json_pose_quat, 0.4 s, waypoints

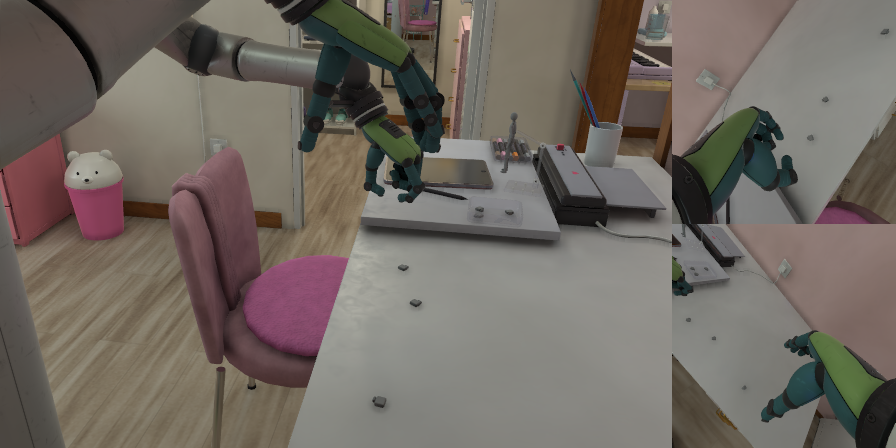R 554 0 1068, 0 0 -100, 93 38 0, 96, tips 15 -12 123, 21 106 124, 4 106 125, -13 107 122, -28 104 102. L 543 347 859, -1 1 -100, -93 38 1, 15, tips 17 -24 106, 17 -66 107, 6 -44 74, -10 -40 66, -22 -39 59. Camera 647 -549 1231, -20 89 -42, 98 22 1
{"right": {"position": [0.554, 0.000, 1.068], "rotation": [0.000, 0.558, 0.830, 0.000], "gripper": 0.096, "thumb": [0.015, -0.012, 0.123], "index": [0.021, 0.106, 0.124], "middle": [0.004, 0.106, 0.125], "ring": [-0.013, 0.107, 0.122], "little": [-0.028, 0.104, 0.102]}, "left": {"position": [0.543, 0.347, 0.859], "rotation": [0.000, -0.558, 0.830, 0.007], "gripper": 0.015, "thumb": [0.017, -0.024, 0.106], "index": [0.017, -0.066, 0.107], "middle": [0.006, -0.044, 0.074], "ring": [-0.010, -0.040, 0.066], "little": [-0.022, -0.039, 0.059]}}

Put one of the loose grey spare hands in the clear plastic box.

{"left": {"position": [0.560, 0.327, 0.789], "rotation": [0.003, -0.485, 0.875, 0.006], "thumb": [0.018, -0.026, 0.106], "index": [0.018, -0.068, 0.107], "middle": [0.006, -0.044, 0.075], "ring": [-0.010, -0.040, 0.067], "little": [-0.021, -0.040, 0.060]}}
